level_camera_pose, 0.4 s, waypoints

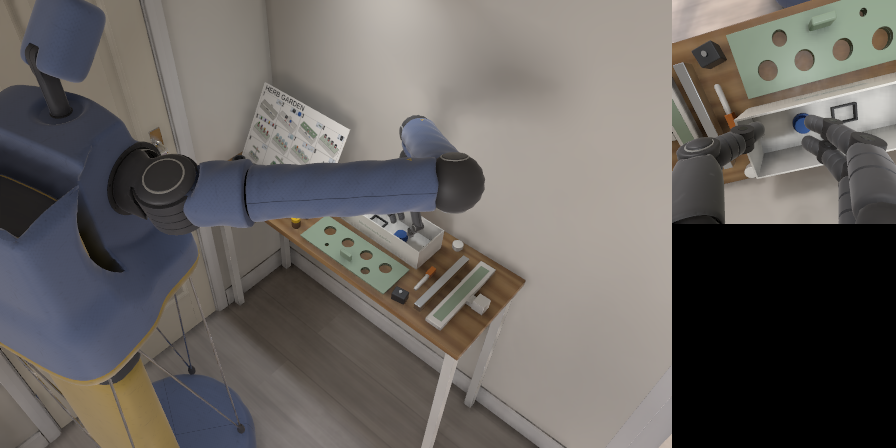R 215 1303 1258, 0 100 2, -48 -2 88, 50, tips 0 -37 177, 15 36 179, -15 35 178. Base. Camera 1441, 0 72 69, 100 0 0
R554826564500600502452498588050t500500500i500500500m500500500 B500500500

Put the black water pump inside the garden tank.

R550834525500600501425499566050
